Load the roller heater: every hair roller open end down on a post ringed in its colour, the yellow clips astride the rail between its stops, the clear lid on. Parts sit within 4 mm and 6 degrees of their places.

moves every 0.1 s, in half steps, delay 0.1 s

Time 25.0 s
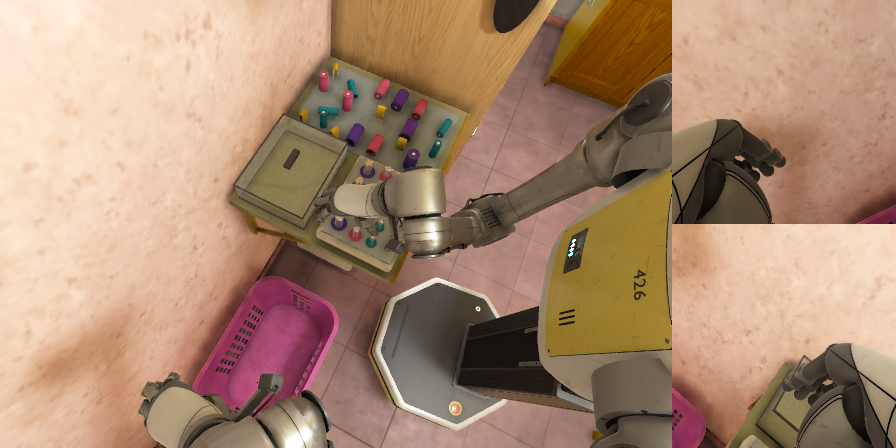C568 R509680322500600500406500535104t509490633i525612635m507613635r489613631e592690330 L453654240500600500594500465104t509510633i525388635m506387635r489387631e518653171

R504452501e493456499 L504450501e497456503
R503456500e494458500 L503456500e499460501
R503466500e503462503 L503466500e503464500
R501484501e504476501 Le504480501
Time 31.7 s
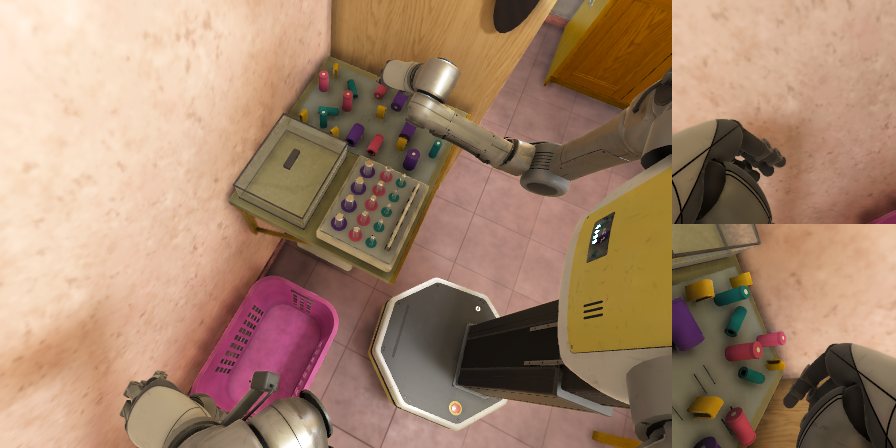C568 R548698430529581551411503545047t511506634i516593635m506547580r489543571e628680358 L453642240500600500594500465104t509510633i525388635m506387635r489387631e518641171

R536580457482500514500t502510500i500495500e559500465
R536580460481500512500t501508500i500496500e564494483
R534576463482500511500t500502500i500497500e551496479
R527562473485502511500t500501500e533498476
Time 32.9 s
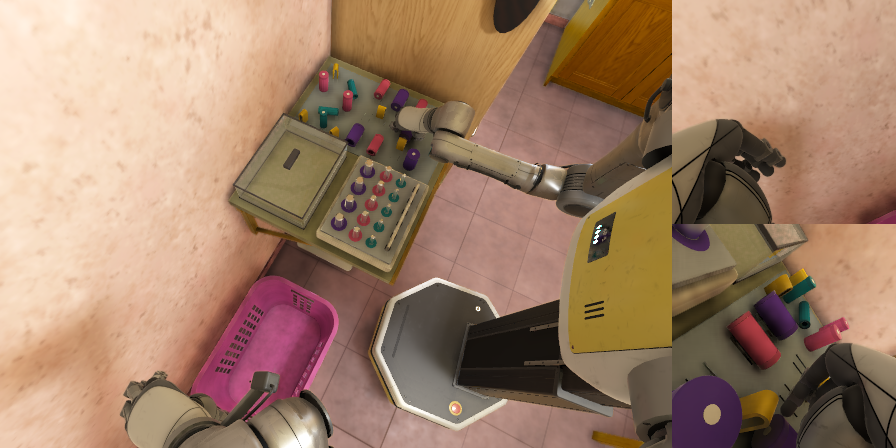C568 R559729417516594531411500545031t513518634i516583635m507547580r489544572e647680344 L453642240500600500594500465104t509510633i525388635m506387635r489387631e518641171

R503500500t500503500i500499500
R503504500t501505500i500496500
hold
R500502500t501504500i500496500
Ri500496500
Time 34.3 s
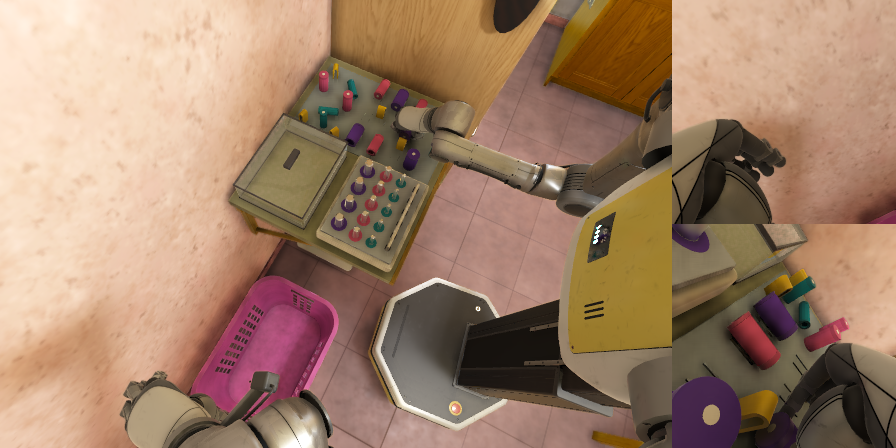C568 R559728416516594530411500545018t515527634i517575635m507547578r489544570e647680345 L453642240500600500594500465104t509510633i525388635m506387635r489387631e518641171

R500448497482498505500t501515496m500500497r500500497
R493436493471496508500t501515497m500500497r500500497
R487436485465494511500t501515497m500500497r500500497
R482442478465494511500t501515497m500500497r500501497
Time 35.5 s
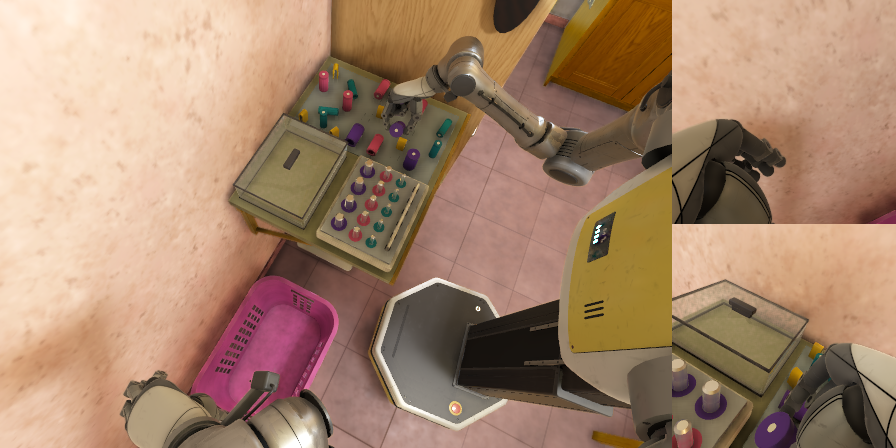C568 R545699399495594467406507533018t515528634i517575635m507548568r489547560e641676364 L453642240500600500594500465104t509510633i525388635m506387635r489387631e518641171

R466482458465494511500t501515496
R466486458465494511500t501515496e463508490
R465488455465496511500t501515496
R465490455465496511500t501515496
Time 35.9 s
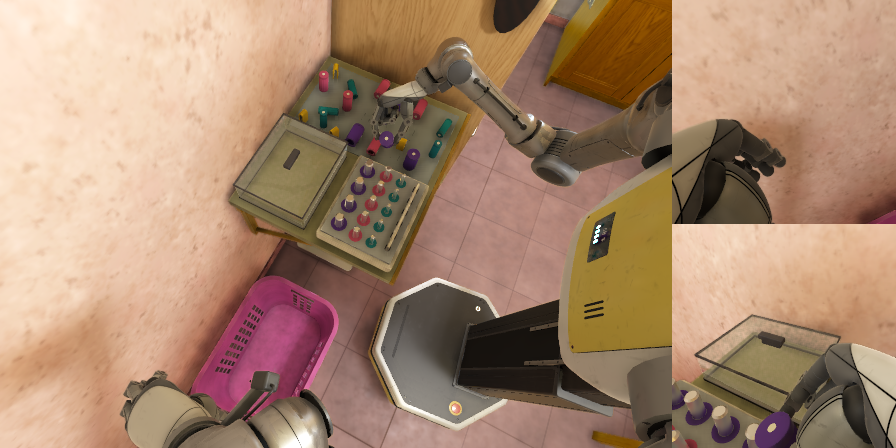C568 R537695388490581442404507526018t515528634i517575635m507548568r489547560e635678363 L454642240500600500594500465104t509510633i525388635m506387635r489387631e518641171

R465494455465494511500t501515496
R466494458465494511500t501515497
R467498459465496511500t501515497
R469502460465496511500t501515496
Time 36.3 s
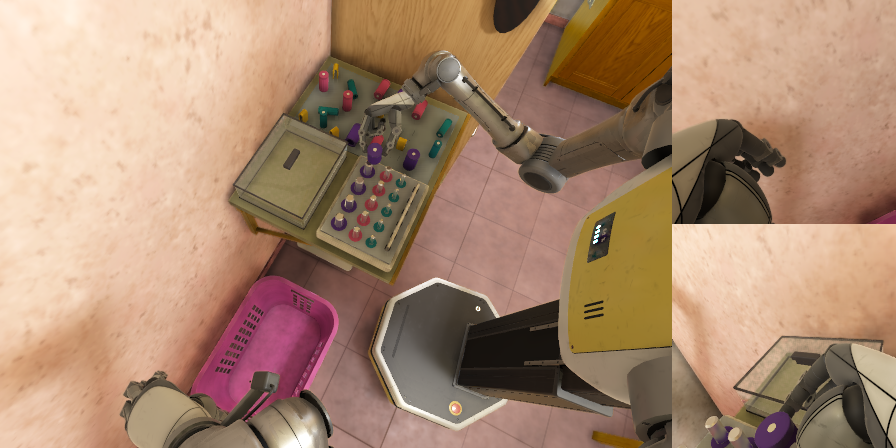C568 R528693378487562423402505520018t515528634i517575635m507548568r489547560e628679360 L453642240500600500594500465104t509510633i525388635m506387635r489387631e518641171

R472506463465494511500t501515496
R478510471468494511500t501515496e485500505
R489516485479498508500t501515496e498498511
R501518496492500503500t501515496
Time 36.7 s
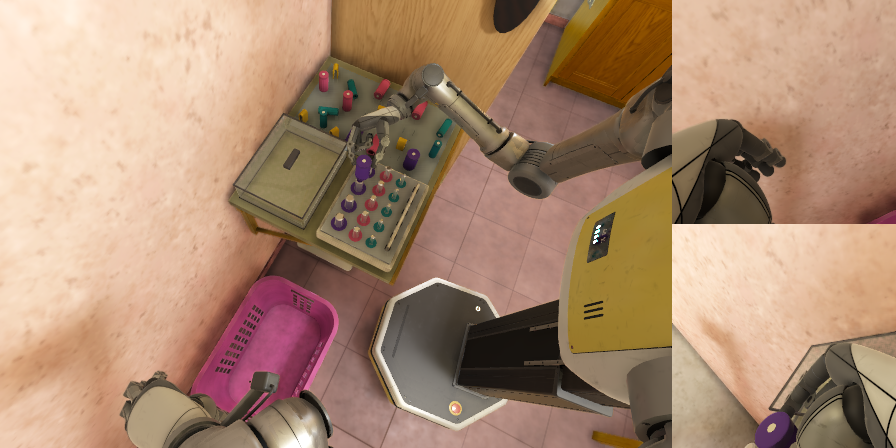C568 R521693369486539409401501515018t515528634i517575635m507548568r489547560e622680358 L453642240500600500594500465104t509510633i525388635m506387635r489387631e518641171

R503510500497500500500t501515496
Rt501515496
Rt501515496
Rt501515496
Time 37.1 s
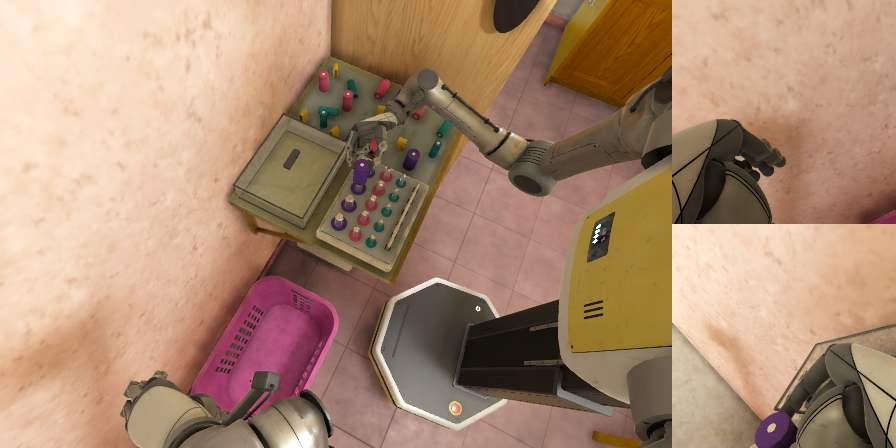C568 R521696368486534407401500515018t515528634i517575635m507548568r489547560e622680358 L454642240500600500594500465104t509510633i525388635m506387635r489387631e518641171

Rt501515496
R506498500507500501500t501515497
R506498500514500502500t501515497
R504502498513500501500t501515496
R504508498507500501500t502515496
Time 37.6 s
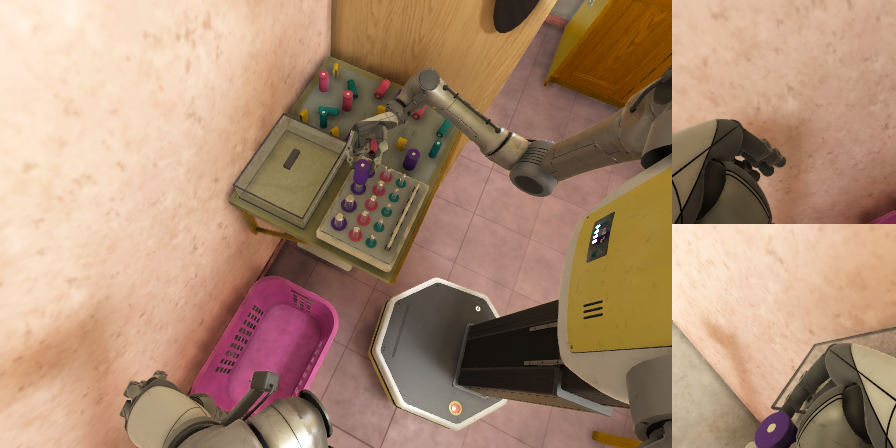C568 R521696368486539409401499515018t515527634i517575635m507548568r489547560e623680358 L453642240500600500594500465104t509510633i525388635m506387635r489387631e518641171

R503516500504500501500t502515496
R501524501
R501524499511500500500
R503522497522500496500
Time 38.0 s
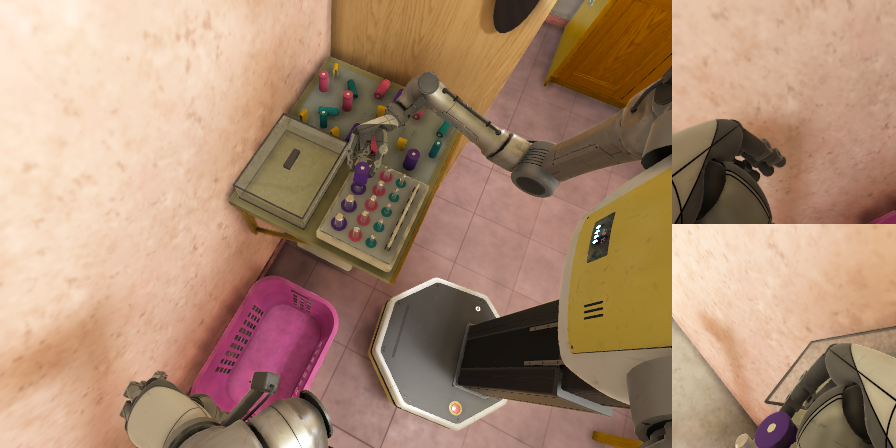C568 R521700369486543411401498515018t515528634i517575635m507548568r489547560e624680358 L453642240500600500594500465104t509510633i525388635m506387635r489387631e518641171

R501520496531500496500
R501520496534500496500
R503518497532500494500
R503516497528500496500
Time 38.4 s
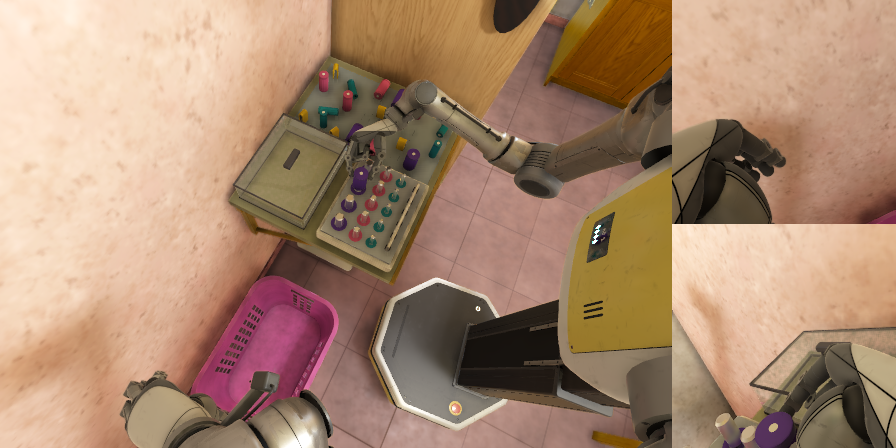C568 R521706368487561421401498515018t515528634i517575635m507548568r489547560e626680357 L453642240500600500594500465104t509510633i525388635m506387635r489387631e518641171

R501512499517500499500
R503508500
R503504500501502499500
hold
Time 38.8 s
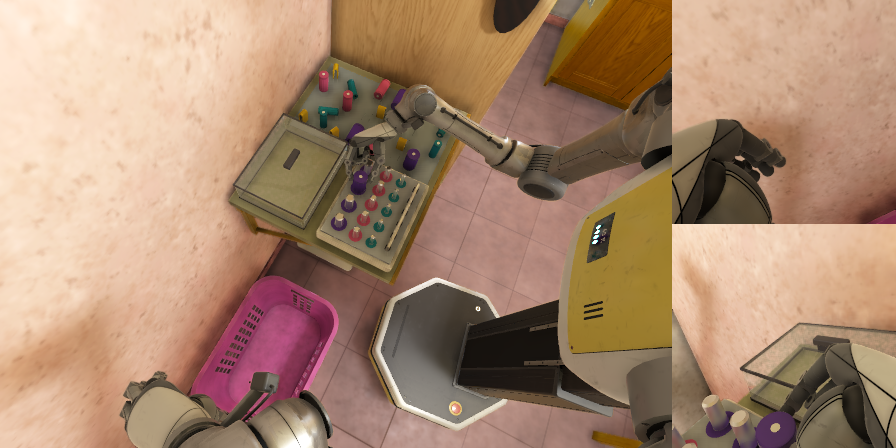C568 R521709368488571430401498514018t515528634i517575635m507548568r489547560e627681356 L453642240500600500594500465104t509510633i525388635m506387635r489387631e518641171

R503498500500500500500
hold
Rt501512498i500489498
R501500501t500504499i500496499
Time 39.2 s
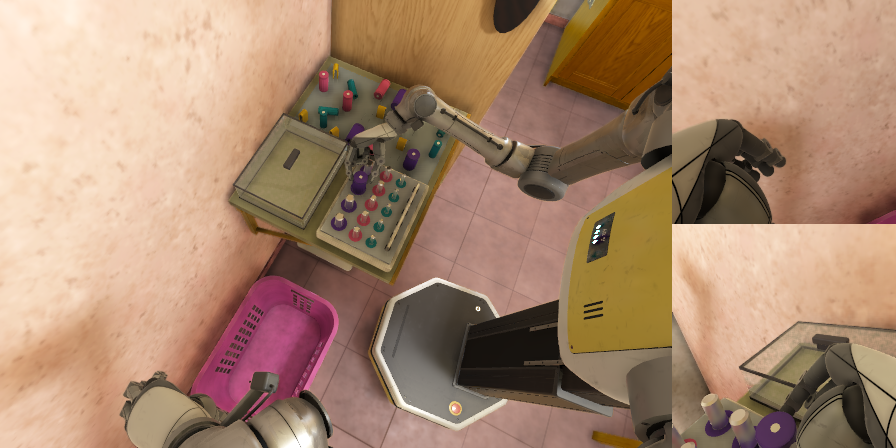C568 R521710368488571431401498515018t515528634i517575635m507548568r489547560e627681355 L453642240500600500594500465104t509510633i525388635m506387635r489387631e518641171

R503502500t500499500i501500500
R503502500i501500500
R503500500t500499500i500501500
R503492500
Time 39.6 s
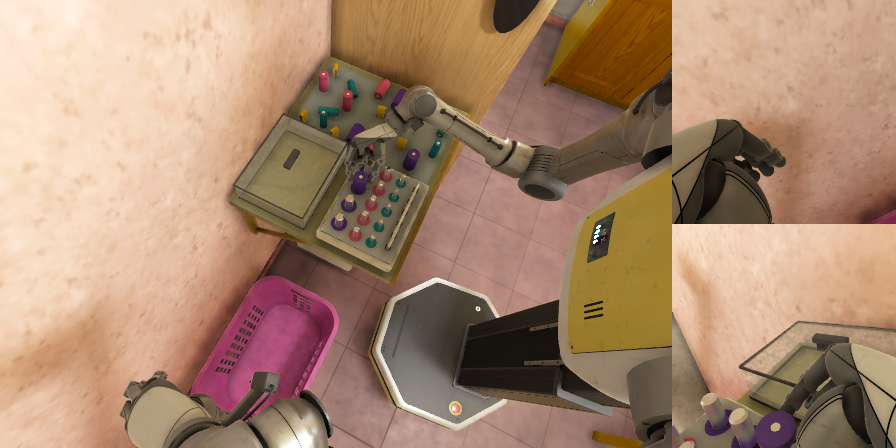C568 R521710368488571431401498515020t515526634i517576635m507548568r489547560e627681356 L454642240500600500594500465104t509510633i525388635m506387635r489387631e518641171

R501484501t500497500i500503500
R502476510508498500500
R500470524518496501500t499497500m500500502r500499502e491494519
R499472548527494500500m500499506r500498505e487490535
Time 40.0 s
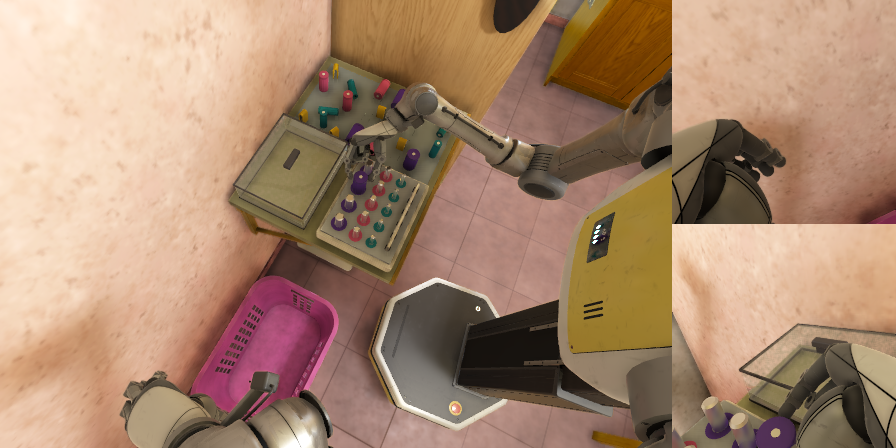C568 R521707369489573432401498514024t514524634i517579635m507548568r489547560e627680357 L453642240500600500594500465104t509510633i525388635m506387635r489387631e518641171

R497478571533492500500i499500500m500500506r500499506
R498486588534492501500t500499500m500500507r500499506
R497492595534494501500m500500506r500499505
R499496596534494501500m500499505r500498504
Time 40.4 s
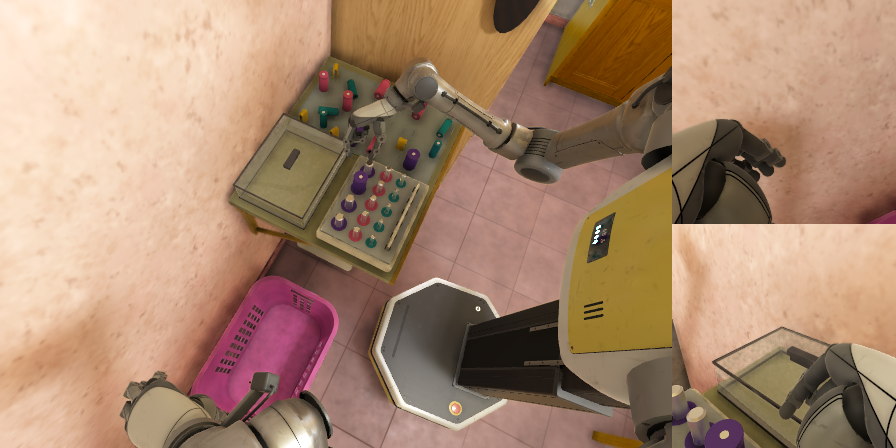C568 R521703384492586450400495508025t514522634i516580635m507548575r489545567e625677367 L453642240500600500594500465104t509510633i525388635m506387635r489387631e518641171

R499498596535492500500m500500502
R497502595534492501500m500500501e482476546
R497506595534494501500r500500501
R498510593534494501500
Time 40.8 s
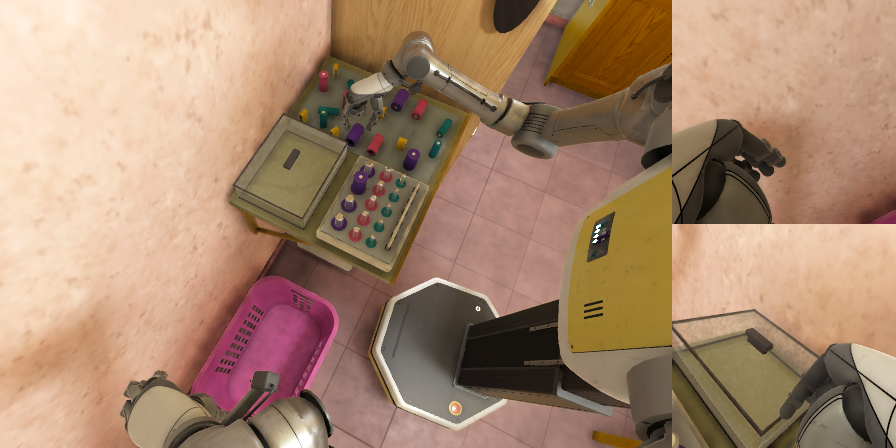C568 R520704407493596473400493501025t514522634i516580635m507547579r489543571e623671379 L454642240500600500594500465104t509510633i525388635m506387635r489387631e518641171

R497512592534494501500
R498514593534494501500
R498516593535494500500
R498520591535494500500
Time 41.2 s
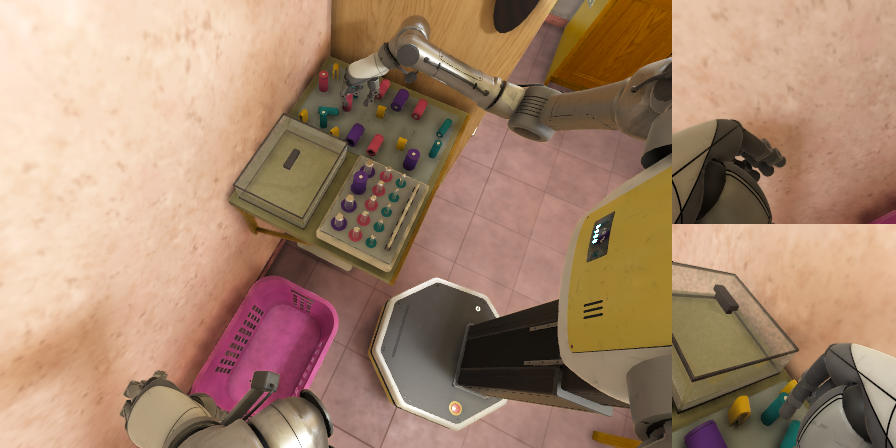C568 R519707429494600498400494494025t514522634i516580635m507547580r489543571e620666387 L454642240500600500594500465104t509510633i525388635m506387635r489387631e518641171

R498526588534494501500
R500532589534492501500
R498538585537492501500
R499544575537494501500
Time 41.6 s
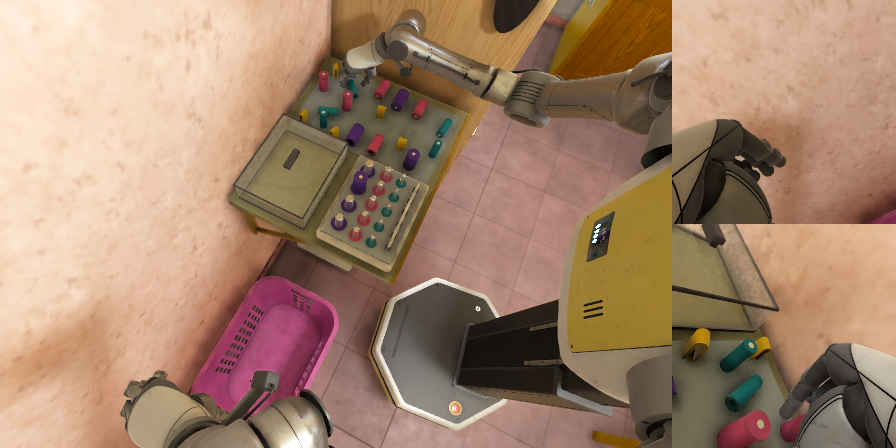C568 R518713450493597522401496487025t514522634i516580635m507547580r489543571e616661393 L454642240500600500594500465104t509510633i525388635m506387635r489387631e518641171

R500550562534494501500
R500548538528494502500
R501546517521496500500
R500536503513498501500
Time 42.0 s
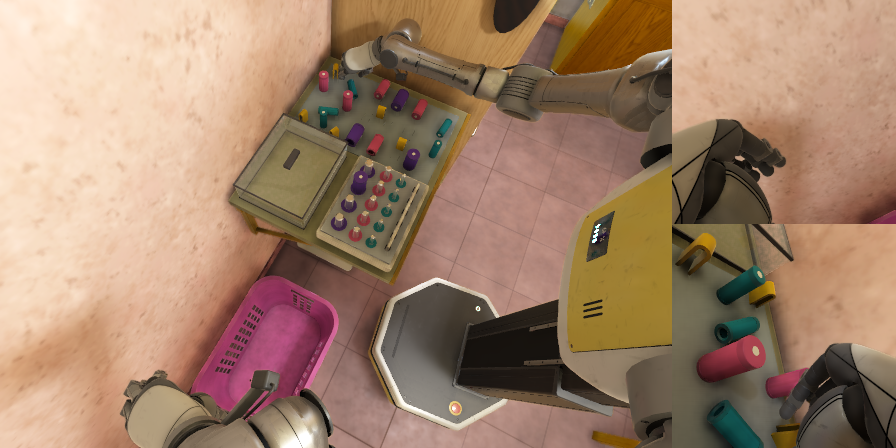C568 R518723465491589545402500482025t514522634i516580635m507547580r489543571e612660394 L453642241500600500594500465104t509510633i525388635m506387635r489387631e518641170

R503526497504500501500
R503518497
R500512497
R501506496
